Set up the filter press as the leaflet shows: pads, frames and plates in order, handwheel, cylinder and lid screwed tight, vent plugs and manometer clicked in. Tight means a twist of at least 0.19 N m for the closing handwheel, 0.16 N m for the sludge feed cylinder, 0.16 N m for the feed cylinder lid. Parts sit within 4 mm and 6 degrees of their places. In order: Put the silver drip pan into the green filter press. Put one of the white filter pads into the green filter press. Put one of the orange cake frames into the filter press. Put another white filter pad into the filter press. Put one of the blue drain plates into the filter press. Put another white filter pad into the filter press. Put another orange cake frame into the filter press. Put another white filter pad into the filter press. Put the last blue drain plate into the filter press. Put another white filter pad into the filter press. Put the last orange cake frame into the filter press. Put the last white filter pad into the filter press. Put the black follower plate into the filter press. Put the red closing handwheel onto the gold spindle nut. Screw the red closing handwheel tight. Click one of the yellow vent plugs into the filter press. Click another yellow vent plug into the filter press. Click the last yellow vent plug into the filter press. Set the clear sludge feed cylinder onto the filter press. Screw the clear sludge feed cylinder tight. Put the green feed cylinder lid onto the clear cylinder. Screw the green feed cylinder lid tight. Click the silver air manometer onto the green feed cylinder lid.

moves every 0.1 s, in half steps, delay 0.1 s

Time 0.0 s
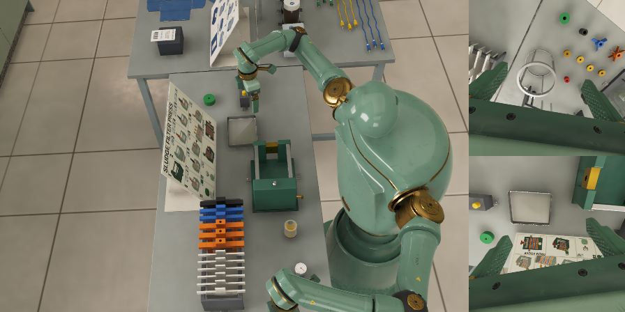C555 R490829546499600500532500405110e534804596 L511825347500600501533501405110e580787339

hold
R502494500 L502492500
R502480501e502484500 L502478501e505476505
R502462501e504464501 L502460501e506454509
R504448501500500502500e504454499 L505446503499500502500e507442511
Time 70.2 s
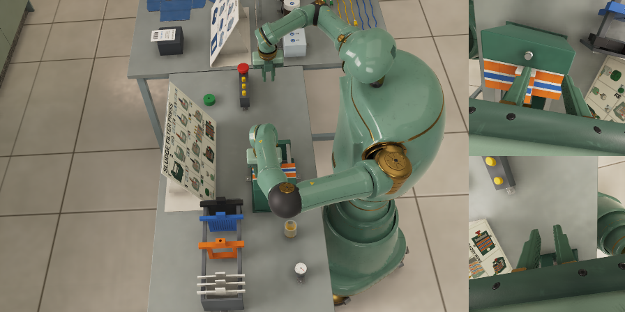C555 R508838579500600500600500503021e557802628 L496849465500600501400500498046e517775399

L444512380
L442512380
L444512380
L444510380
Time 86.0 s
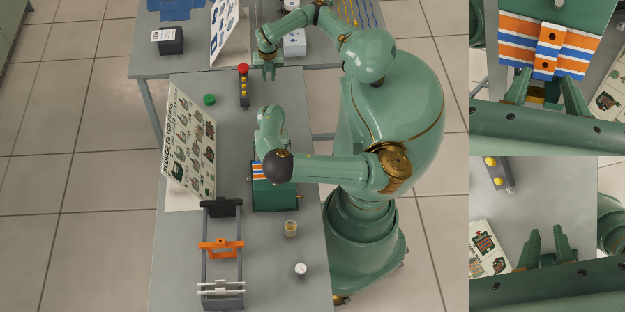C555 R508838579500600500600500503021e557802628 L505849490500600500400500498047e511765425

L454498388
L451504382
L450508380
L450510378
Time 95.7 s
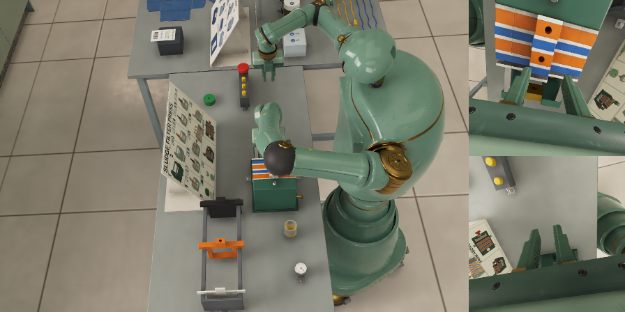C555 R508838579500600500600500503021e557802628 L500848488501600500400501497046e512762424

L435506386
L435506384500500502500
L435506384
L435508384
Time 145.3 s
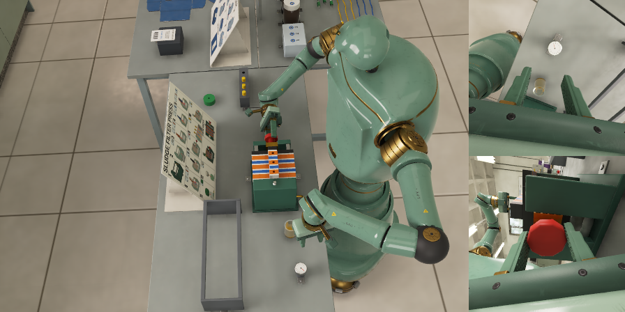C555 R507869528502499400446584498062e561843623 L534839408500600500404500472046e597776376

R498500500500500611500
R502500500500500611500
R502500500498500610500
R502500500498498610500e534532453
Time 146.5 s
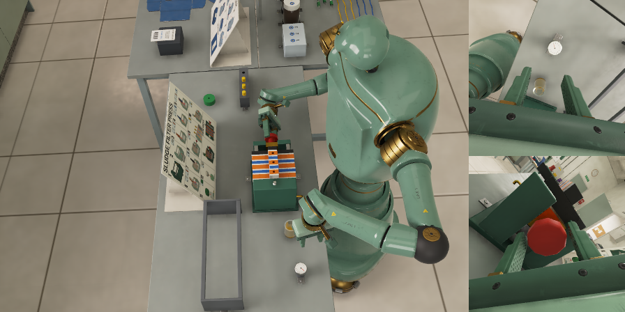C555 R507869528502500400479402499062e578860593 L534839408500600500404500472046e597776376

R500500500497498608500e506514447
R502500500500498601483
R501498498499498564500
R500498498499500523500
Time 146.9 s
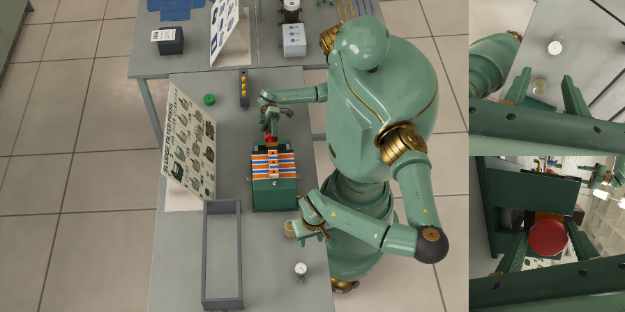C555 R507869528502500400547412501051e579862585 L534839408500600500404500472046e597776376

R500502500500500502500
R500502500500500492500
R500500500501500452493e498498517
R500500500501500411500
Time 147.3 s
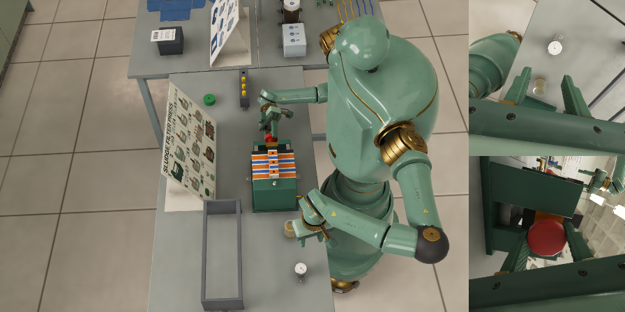C555 R507869528502500400526403501051e579862586 L534839408500600500404500472046e597776376

R500500500503502392500
R500500500502502388500e492484551
R498500500502502388500
R498500500502502388500
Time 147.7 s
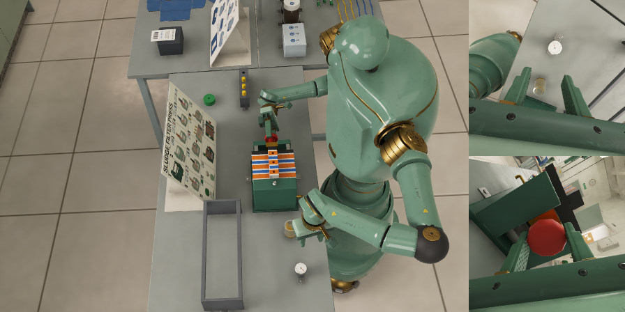C555 R507869528502500400447415499051e577859597 L534839408500600500404500472046e597776376

R498500500502502390500e484482551
R498500500502502390500
R498500500500502391500
R498500500500502391500e476474547
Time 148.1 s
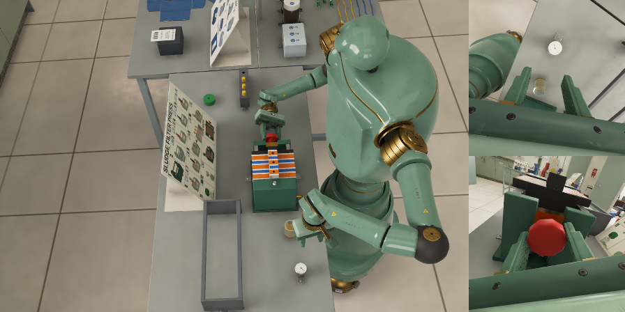C555 R507869528502500400404471498051e573854608 L534839408500600500404500472046e597776376

R496500501502504390500
R496500501502504390500
R496500501502504390500e473472540
R496500501502504390504
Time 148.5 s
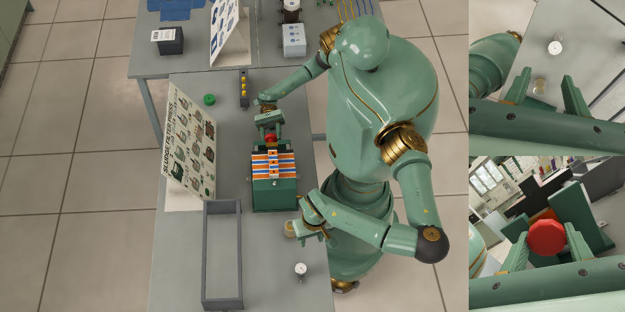C555 R507869528502499400413550497051e567848617 L534839408500600500404500472046e597776376

R496500501504504390500
R496500501504504398500
R496500501503502436500
R496500501503502477500
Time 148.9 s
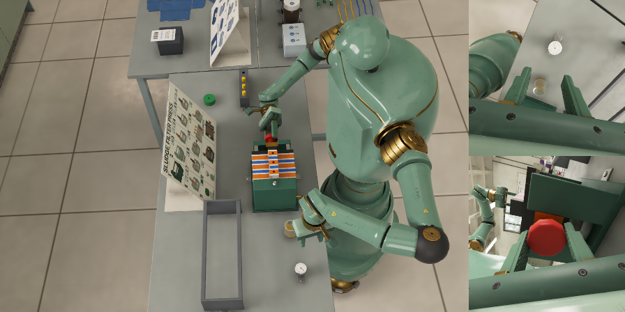C555 R507869528502499400464593498051e560842624 L534839408500600500404500472046e597776376

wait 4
R500500500500500500500
hold
hold
hold
R500500500500500500500
hold
hold
hold
R498500500501500547511
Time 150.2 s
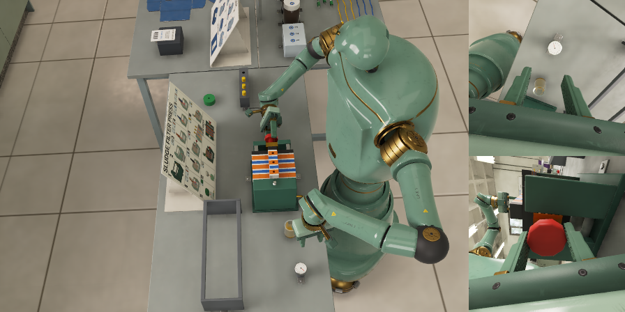C555 R507869528502499400467594499051e560842624 L534839408500600500404500472046e597776376

R496500501500500593500
R498500500498500610500
R500500500498500610500
R502500500500498609500e537534456
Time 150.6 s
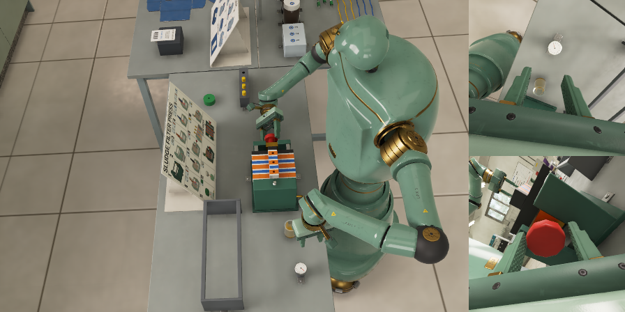C555 R507869528501499400412547499062e567848618 L534839408500600500404500472046e597776376

R502500500500498609500
R501500498498498610500
R500498498498498610500
R500498500498498610500e522526447
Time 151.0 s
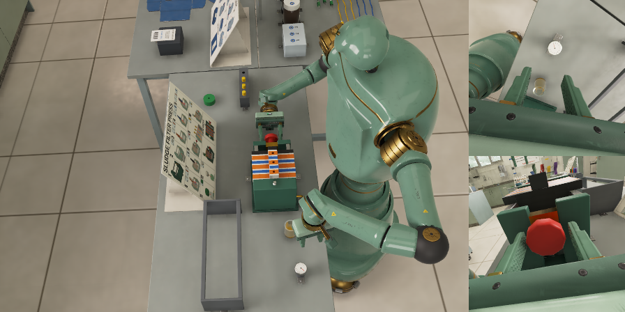C555 R507869528502500400403477498062e573854608 L534839408500600500404500472046e597776376

R500500500500498609500
R501500498500498609500
R501498498497498608500e514520447
R500498500497498608500
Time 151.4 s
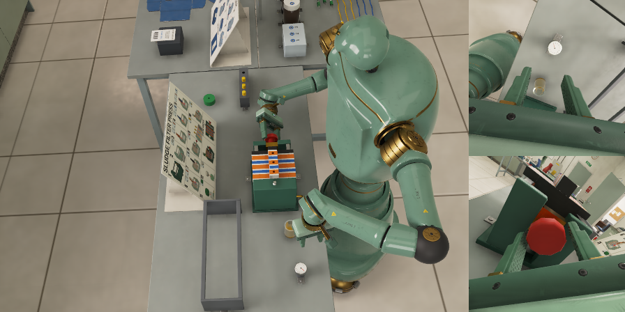C555 R507869528502500400459409499062e577859597 L534839408500600500404500472046e597776376

R500500500498498610500e509516444
R502500500500498609500
R501500498500498601483
R500498498499500564500e502508467
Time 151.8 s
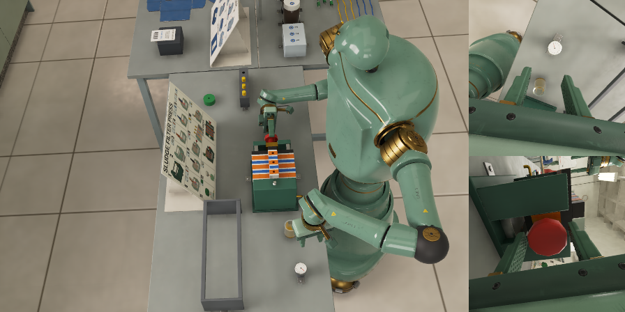C555 R507869528502501400537407500060e579862586 L534839408500600500404500472046e597776376

R500500500499500523500
hold
R500502500500500492500
R500502500501500454493
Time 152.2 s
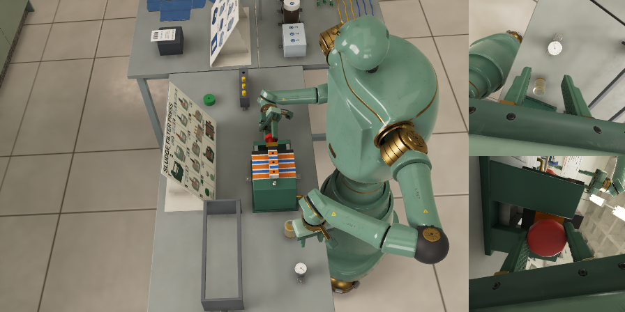C555 R507869528502500400545411501051e579862584 L534839408500600500404500472046e597776376

R500502500502500413500e496490542
R498502500502502390500
R498500500503502386500e490486554
R498500500501502386500
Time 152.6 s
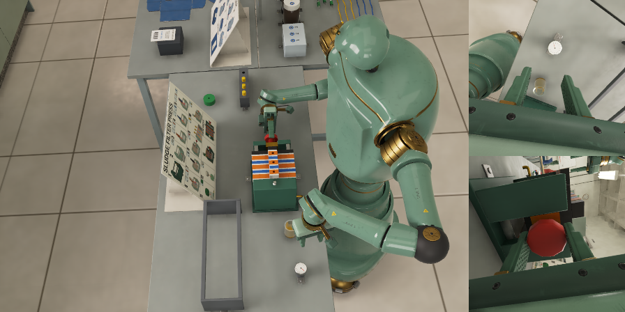C555 R507869528502500400486401500051e578860594 L534839408500600500404500472046e597776376

R499500502501502386500
R499500502502502388500e484480551
R499500502501502386500
R498500500501502386500
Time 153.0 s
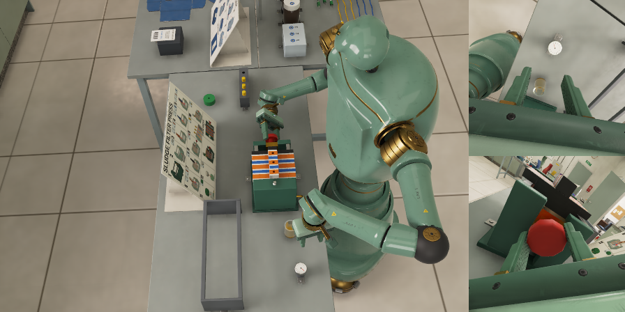C555 R507869527502500400413451498051e574856605 L534839408500600500404500472046e597776376

R496500501501502386500e475474549
R497500503502504388500
R497500503502504388504
R497500503503504386500
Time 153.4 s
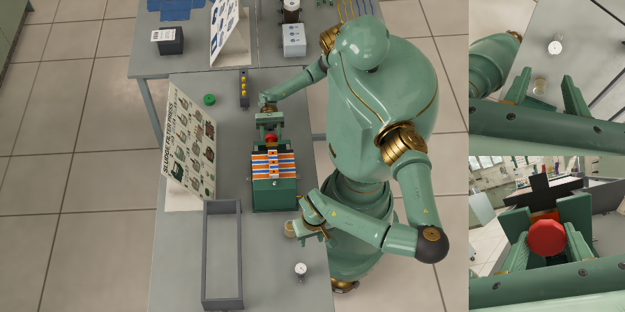C555 R507869527503499400405530497051e568850615 L534839408500600500404500472046e597776376

R496500501503504386500e469468541
R495500503504504388500
R495500503504504396500
R495500503502504434500
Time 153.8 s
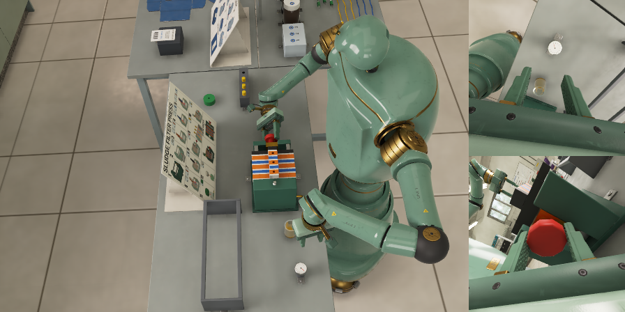C555 R507869527502499400455589498051e561843623 L534839408500600500404500472046e597776376

R495500503502502473500
hold
hold
R500500500500500500500
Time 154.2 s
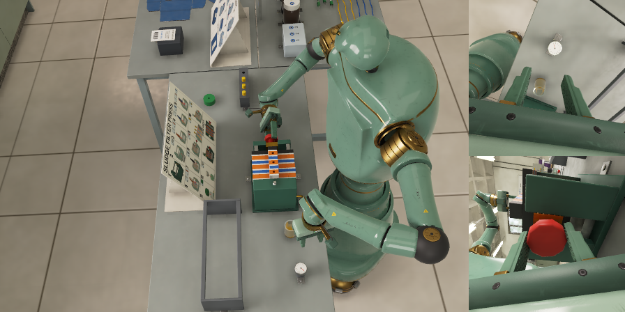C555 R507869527502499400465593498051e560842623 L534839408500600500404500472046e597776376

hold
hold
hold
R497500503502502541511
R495500503500502586500
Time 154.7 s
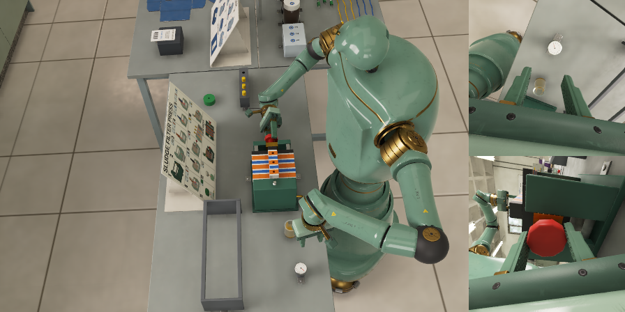C555 R507869527502499400454589499052e561843623 L534839408500600500404500472046e597776376

R495500503499500607500
R500500500500498609500
R502500500498498610500e539534456
R502500500498498610500
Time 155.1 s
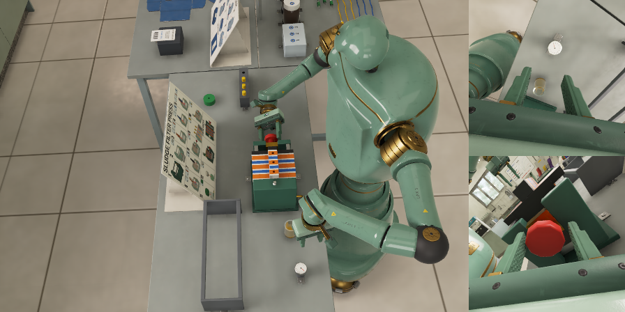C555 R507869527502500400404527498062e568850615 L534839408500600500404500472046e597776376

R501500498497500608500
R501500498497498608500
R502500500500498609500e523526449
R500500500500498609500
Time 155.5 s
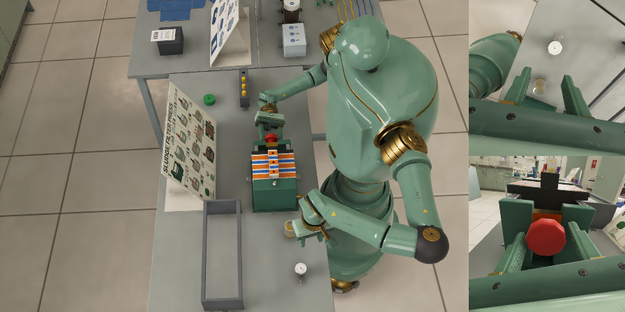C555 R507869527502500400414448499062e574856605 L534839408500600500404500472046e597776376

R500500498499498607500e518522446
R500498498498498610500
R502498500498498610500e513518445
R502500500498498610500
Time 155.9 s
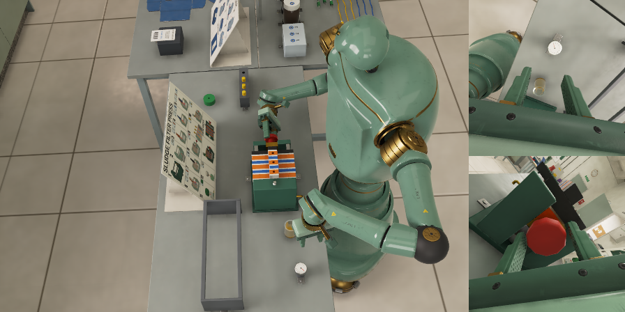C555 R507869528502500400489401500062e578860593 L534839408500600500404500472046e597776376

R500500500500498609500
R500498500500498601483e504512450
R500498500499500564500
R501500498499500523500
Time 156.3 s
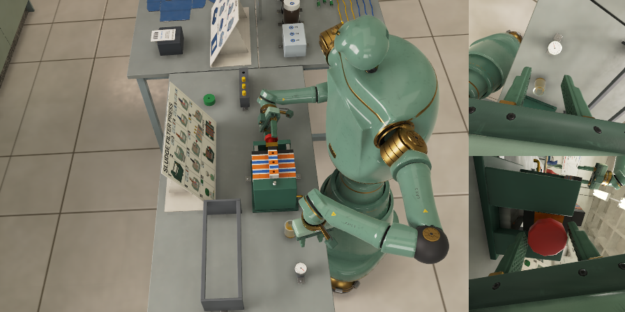C555 R507869528502500400545411501051e579862584 L534839408500600500404500472046e597776376

hold
R501502498500500492500
R500502498501500452493
R500502498501500411500
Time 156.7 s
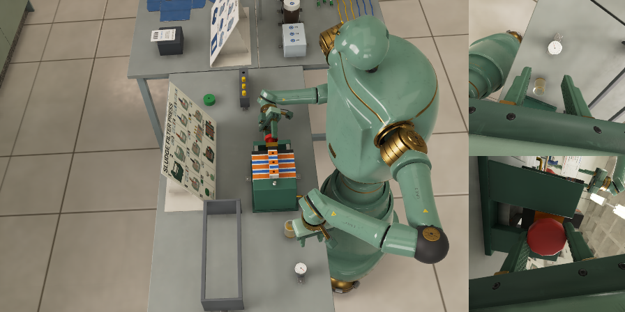C555 R507869528502500400527404500051e579862586 L534839408500600500404500472046e597776376

R500502498502500390500e492486551
R500502498501500386500
R500500500501502386500
R500500500502502388500e488484552
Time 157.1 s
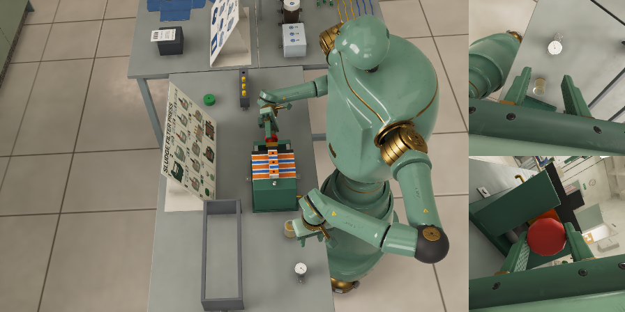C555 R507869527502500400447415499051e577859597 L534839408500600500404500472046e597776376

R500500500502502388500
R500500498502502388500
R498498499500502391500e478476546
R498498499500502391500
